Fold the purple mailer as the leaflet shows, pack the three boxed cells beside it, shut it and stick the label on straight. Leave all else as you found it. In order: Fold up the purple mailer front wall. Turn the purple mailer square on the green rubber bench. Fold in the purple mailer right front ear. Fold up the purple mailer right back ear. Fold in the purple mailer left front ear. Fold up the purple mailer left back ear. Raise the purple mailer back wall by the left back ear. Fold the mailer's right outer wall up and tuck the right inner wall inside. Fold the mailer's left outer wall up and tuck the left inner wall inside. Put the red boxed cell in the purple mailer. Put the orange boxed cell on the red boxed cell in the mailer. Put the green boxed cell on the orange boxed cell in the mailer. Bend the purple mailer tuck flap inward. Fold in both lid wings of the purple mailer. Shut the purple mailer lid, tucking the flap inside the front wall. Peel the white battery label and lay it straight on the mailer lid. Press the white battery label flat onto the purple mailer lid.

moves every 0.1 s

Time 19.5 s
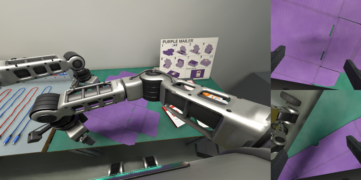C550 R446608278499600499423500564110e515554298 L446607328505600496404506528110e394536277 E491550

L530504507502504503500e521497519
L526503506502504503500e518497515
L521502504502503502500e518497514
L516502503502502502500
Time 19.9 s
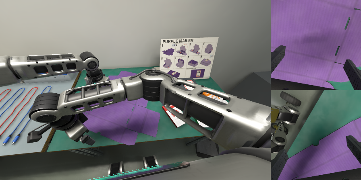C550 R446608278499600499423500564110e515554298 L456608330501600499405501532110e402535284 E491550

L512501502501502501500
L507501501
L503500500
L501500500501500500500
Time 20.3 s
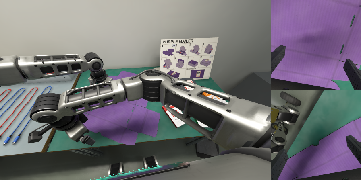C550 R446609278499600499423500564110e515554298 L459609331500600500406501534110e405535286 E491550

hold
hold
R501511500499500500463 L499513499499500500493
R501522500499500500460 L499525499499500501486
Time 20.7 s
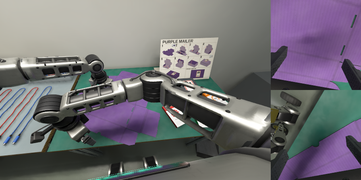C550 R446612278500600498423501564093e516555298 L459612330500600499406500534096e405536286 E491550

R501527501500500500460 L500531499
R500526501500499500460 L500530500500500500494e506512502
R500525500500499500460 L500529499
R500523500500500500461 L500526500
